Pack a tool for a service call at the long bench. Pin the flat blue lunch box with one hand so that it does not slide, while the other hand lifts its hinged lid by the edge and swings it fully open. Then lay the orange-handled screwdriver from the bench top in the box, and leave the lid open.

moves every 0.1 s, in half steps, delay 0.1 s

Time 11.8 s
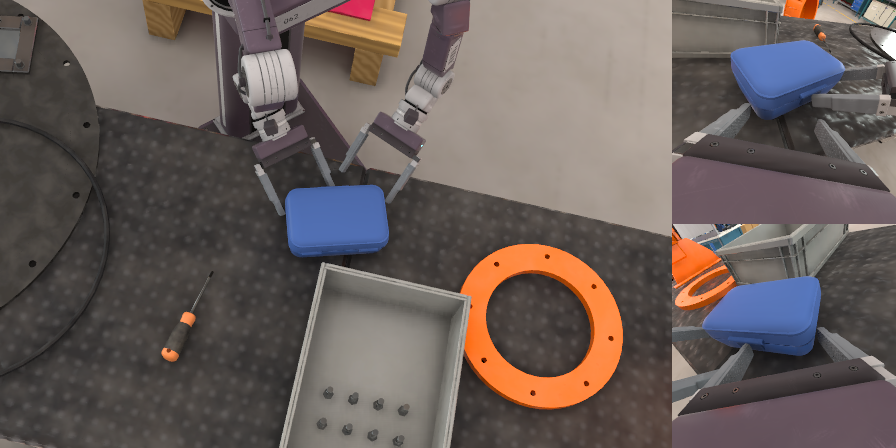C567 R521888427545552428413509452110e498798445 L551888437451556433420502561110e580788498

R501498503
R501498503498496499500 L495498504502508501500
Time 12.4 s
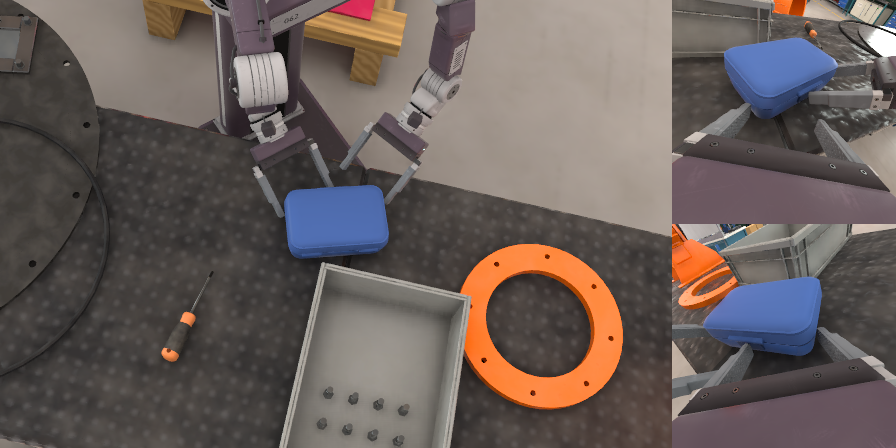C567 R520888426547551428414508450110e495799445 L551888438446556437424500565110e582789498

R517498507 L471510506
L471510506
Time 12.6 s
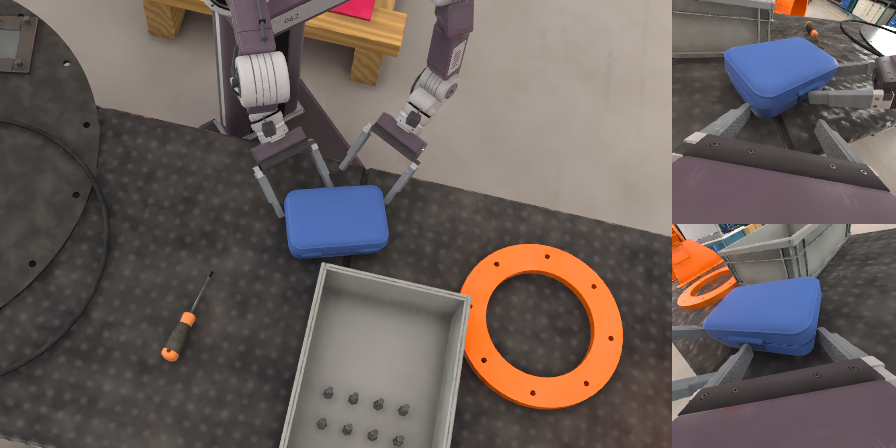C567 R520888427546551428414508450110e495799445 L551888438447556436423501564110e581789498

R518498506
hold
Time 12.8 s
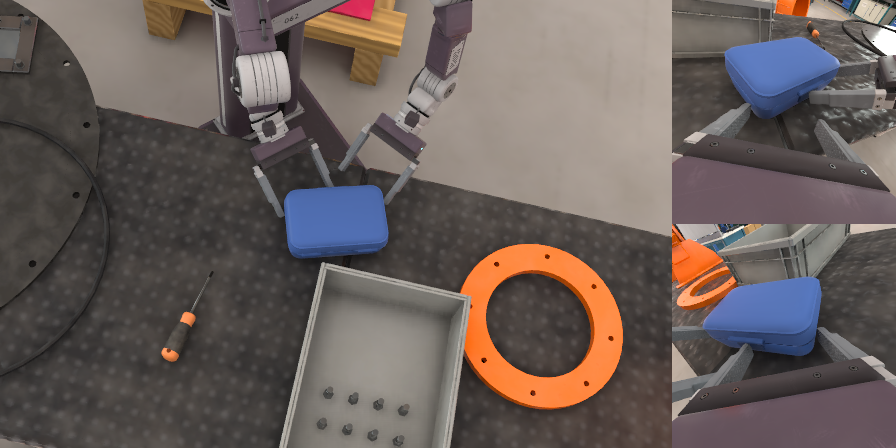C567 R520888427546551428413508451110e495799445 L550889438448556436423502564110e581789498

hold
R522496506500492496500
R525496508501492494500
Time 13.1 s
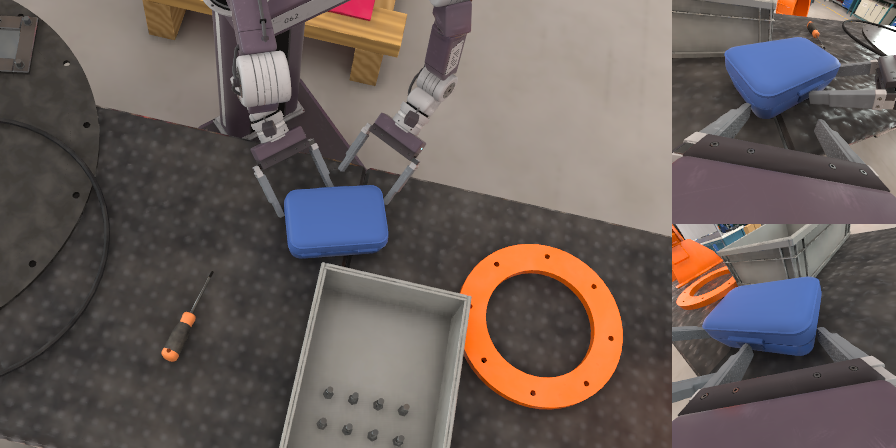C567 R520888427546551428413508451110e496799445 L550889438448556436423502564110e581789498

R528496507502492492500
R529496506505490491500
